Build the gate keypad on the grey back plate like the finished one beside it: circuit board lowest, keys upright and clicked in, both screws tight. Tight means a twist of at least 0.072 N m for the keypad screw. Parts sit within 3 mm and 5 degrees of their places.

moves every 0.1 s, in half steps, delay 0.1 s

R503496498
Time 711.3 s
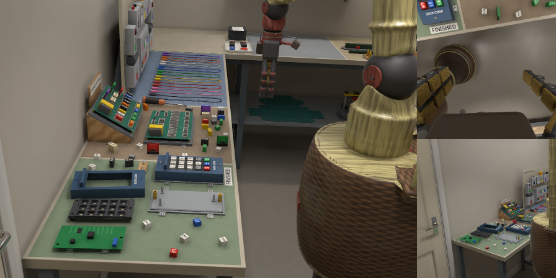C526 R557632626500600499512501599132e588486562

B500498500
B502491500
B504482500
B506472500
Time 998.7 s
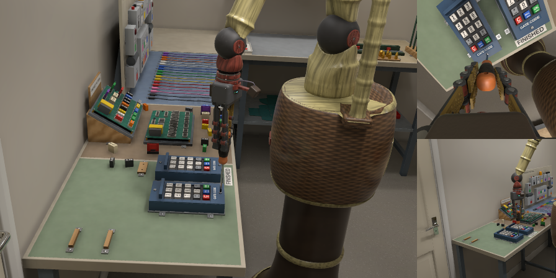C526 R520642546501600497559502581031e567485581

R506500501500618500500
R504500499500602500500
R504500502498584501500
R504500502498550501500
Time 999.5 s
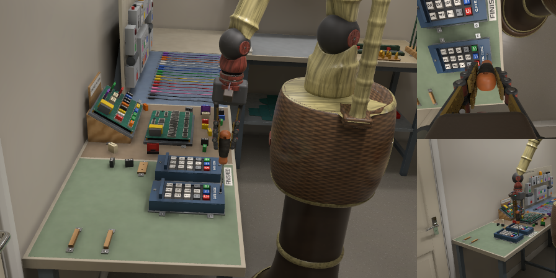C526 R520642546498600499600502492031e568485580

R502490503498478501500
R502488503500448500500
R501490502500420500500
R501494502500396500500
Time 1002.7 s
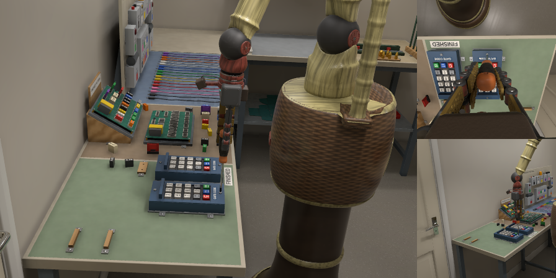C526 R520641545498600502503502400031e568485580

R501502502
R501506502502504499500
R501506502502526499500
R501500502500556500500
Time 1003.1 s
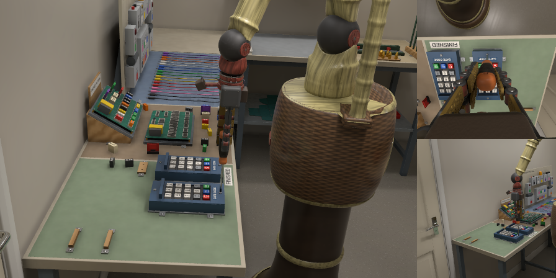C526 R520642545498600503500503400031e567485579

R501500502498586501500
R501500502498608501500
R501500502500620500500
R501500502500624500500
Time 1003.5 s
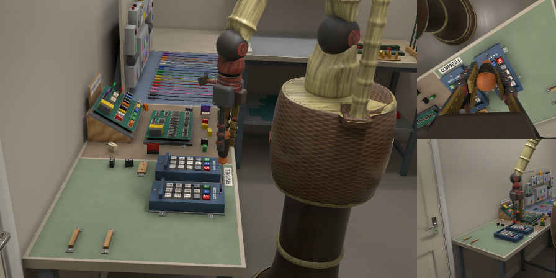C526 R520642545500600503443503418031e567486578

R502500503500626500500
R501500504498626501500
R502500503498624501500
R502500503500620500500
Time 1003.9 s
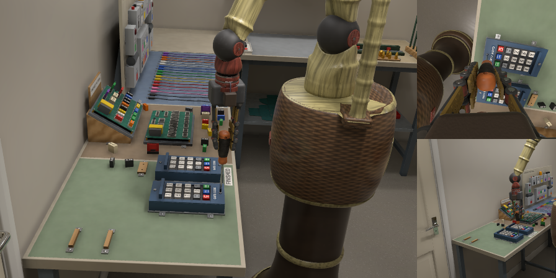C526 R519642545503600502401503489031e566486579

R502498503500610500500
R502498503500596500500
R502498503500576500500
R502498503500558500500
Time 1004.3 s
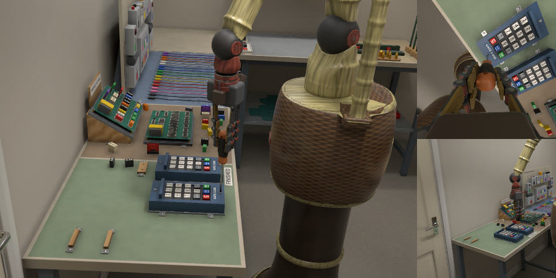C526 R519642546503600500418503557031e565486580

R502498503500532500500
R502498503500514500500
hold
hold
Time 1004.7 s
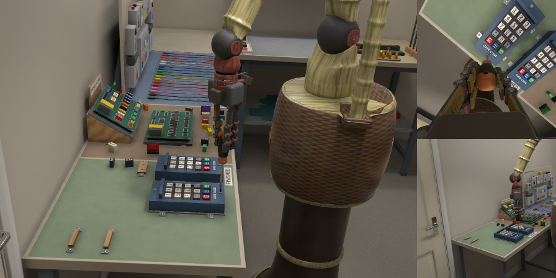C526 R519642546503600499431503572031e565486580

R504498502500524500500
R504498502500542500500
R504498502500536500500
R502498503500516500500
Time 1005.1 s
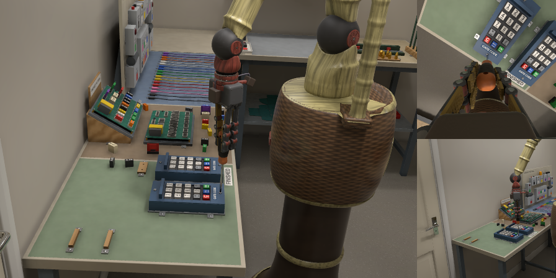C526 R519642546503600499444503583031e566486580

hold
hold
hold
R503498500500492500500
R503494500501484502500
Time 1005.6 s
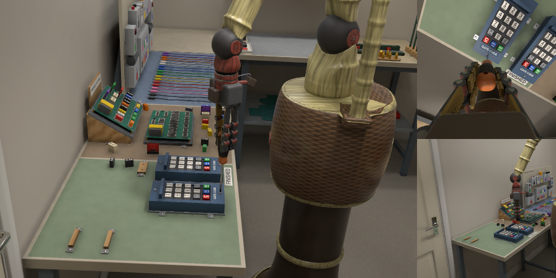C526 R519642546503600499447503585031e566486580

R504476502500486500500
R501454509
R494448539499504498500
R486458577500508497500
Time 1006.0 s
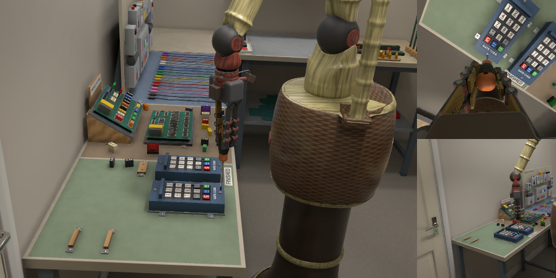C526 R519638546503600499441503580031e568484582

R478476607500512497500
R473488623502514496500
R473498630501516494500
R471498631502516496500
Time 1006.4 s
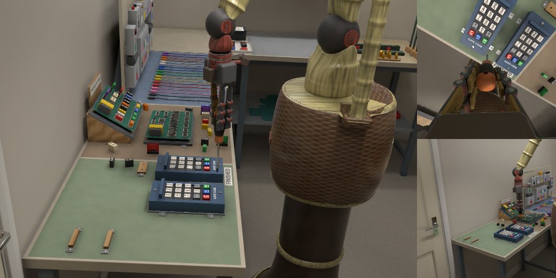C526 R515633564506600498447505584031e570481592

R474498632504516495500
R474496632504514495500
R473498633504514495500
R471498634503516498500
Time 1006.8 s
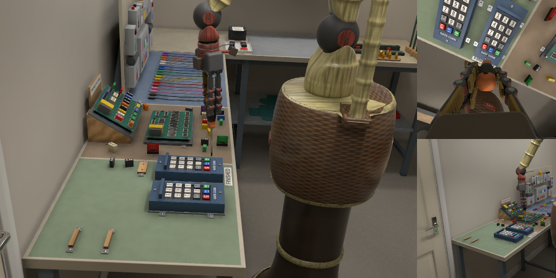C526 R509633590510599496456507590031e566481602

R473500633504516495500
R474498632504516495500
R474498632504514495500
R473498633505514496500
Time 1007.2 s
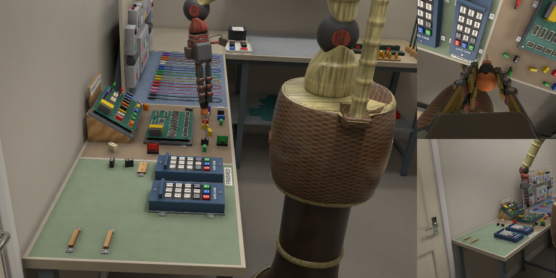C526 R503633615513599496466509594031e560483612

R473498633504514495500
R473500633504516495500
R474500632504516495500
R474500632505516496500
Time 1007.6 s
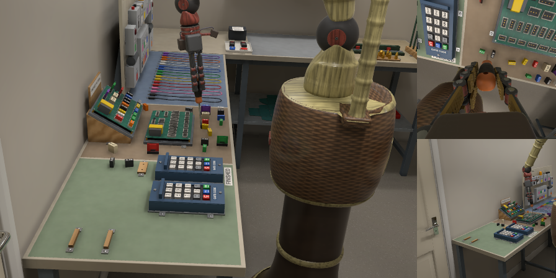C526 R497633641516599495476509597031e553487624

R474498632504514495500
R473498630504514495500
R471498631505514494500
R473500630506516495500
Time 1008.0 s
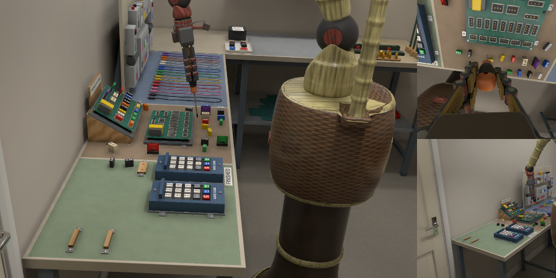C526 R491634667519598494487509599031e546494637

R473500630505516496500
R473500627505516496500
R473500627504514495500
R473500627505514494500
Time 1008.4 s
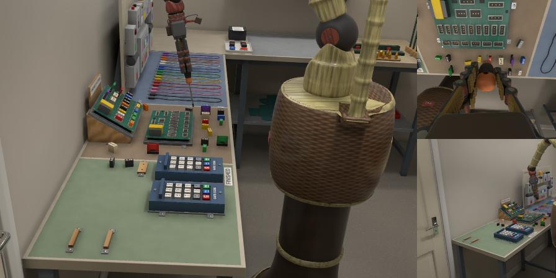C526 R485634693522597494498507600031e540503651

R473500627505514494500
R474500625506514495500
R474504622505514496500
R477514612505514496500
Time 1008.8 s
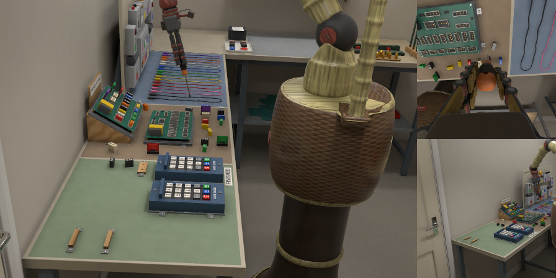C526 R479635718526596493508505600031e534517665

R485542575
R493568535504504499500
R499574506
R500560497
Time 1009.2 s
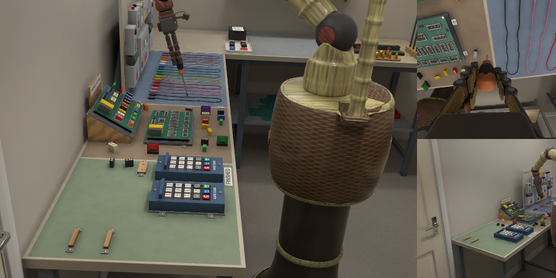C526 R475643735527596492514504599031e529534675

R504542495
R505530496
R503514498
hold
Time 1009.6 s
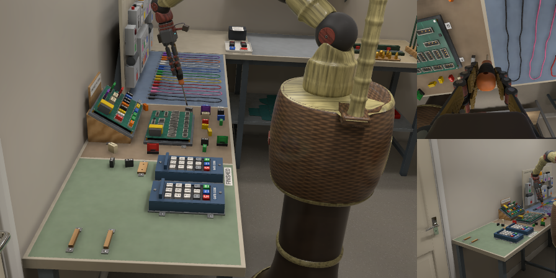C526 R475653735527596494515502599031e527540676

hold
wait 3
R502494496
R501494494
hold
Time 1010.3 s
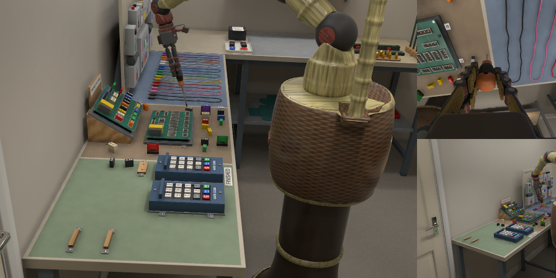C526 R475654735527596494515502599031e527540676

hold
R502496496
hold
R502496496500500500504
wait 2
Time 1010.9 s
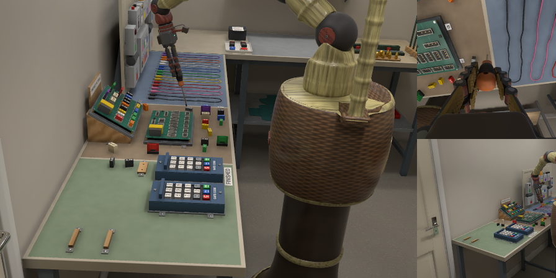C526 R474654735527596494515503599031e527540676

R487502499502500503500
R468514501505500511500
R446530504506500515500
R436544507506498518500
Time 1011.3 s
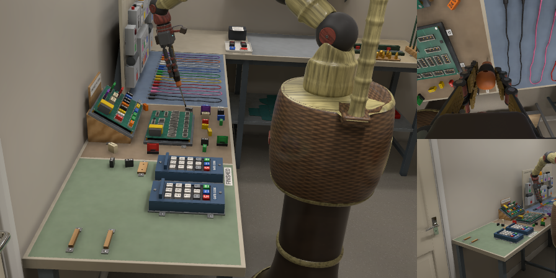C526 R470655735524597495515501599032e526542676

R431554507506498518500
R434556508504500519500
R442562505504500519500
R451566503504500519500
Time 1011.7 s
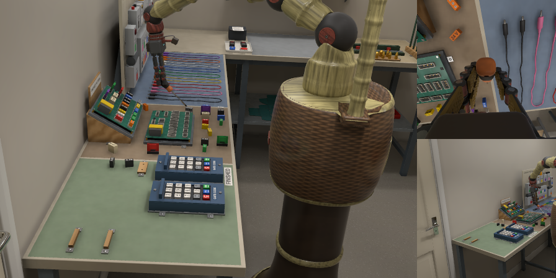C526 R456667737513599497514501599032e522553677

R462568502504500519500
R472562503503500518500
R483556500
R489546498502500506500
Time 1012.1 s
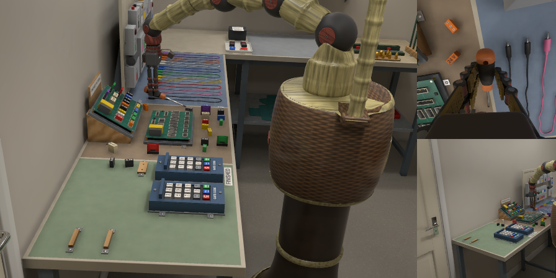C526 R449680738502600499514500599032e521563678

R493540497
R494528499
R498516497
R500504497
